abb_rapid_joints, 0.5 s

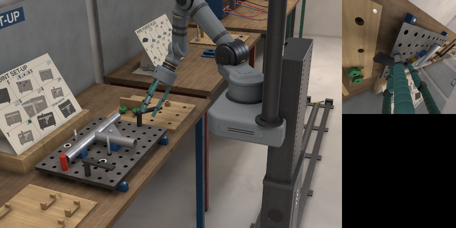R joints 52 -32 41 131 80 42 2, 513 -64 98, 30 51 -80, -86 51 0, 54. Torso joints 861. Base. Camera -300 1414 917, 38 -81 -45, -91 -41 -4
MoveAbsJ [51.6,-32.5,41.0,131.2,80.0,41.5,2.4], vmax, fine, tool0;
g_MoveTo 53.7;
Set_torso [860.6];
Set_base [0.0,0.0,0.0];

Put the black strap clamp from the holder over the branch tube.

MoveAbsJ [50.9,-33.7,44.3,130.4,86.1,41.4,-2.3], vmax, fine, tool0;
Set_base [0.0,-0.1,0.0];
